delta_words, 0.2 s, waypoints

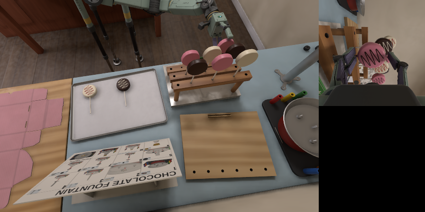R 263 516 506, 16 1 -99, 3 -100 -1, 85. Base. Camera 694, -3 92 40, 100 4 0

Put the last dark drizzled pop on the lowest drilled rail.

R away 2 tipaway 0 B500500500
